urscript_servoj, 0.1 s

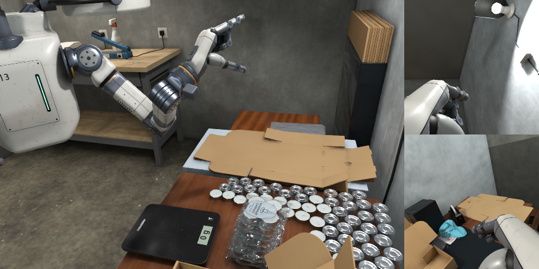R joints 61 48 -49 131 -143 74 -67, 483 -53 331, 38 71 -60, 90 -42 7, 96, tips 15 -12 123, 21 106 124, 4 106 125, -13 107 122, -28 104 102. L joints 20 35 3 111 97 82 -119, 370 511 439, 4 100 -8, 17 -8 -98, 72, tips 15 12 123, 15 -106 124, 6 -44 74, -10 -40 66, -21 -39 60. Torso joints 548. Camera 975 127 570, -81 36 -46, 43 90 -8
servoj([1.0627, 0.8438, -0.8618, 2.2869, -2.5015, 1.2916, -1.1748]) # right
rq_move(0) # right
set_thumb([0.015, -0.012, 0.123]) # right
set_index([0.021, 0.106, 0.124]) # right
set_middle([0.004, 0.106, 0.125]) # right
set_ring([-0.013, 0.107, 0.122]) # right
set_little([-0.028, 0.104, 0.102]) # right
servoj([0.3519, 0.6073, 0.0558, 1.9375, 1.6858, 1.4294, -2.0813]) # left
rq_move(64) # left
set_thumb([0.015, 0.012, 0.123]) # left
set_index([0.015, -0.106, 0.124]) # left
set_middle([0.006, -0.044, 0.074]) # left
set_ring([-0.010, -0.040, 0.066]) # left
set_little([-0.021, -0.039, 0.060]) # left
set_torso([0.548])

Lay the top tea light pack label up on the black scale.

servoj([1.0663, 0.8424, -0.8608, 2.2864, -2.4984, 1.2953, -1.1753]) # right
servoj([0.1715, 0.7058, 0.0838, 1.9065, 1.7195, 1.2265, -1.9165]) # left
rq_move(65) # left
set_index([0.016, -0.106, 0.124]) # left
set_torso([0.547])
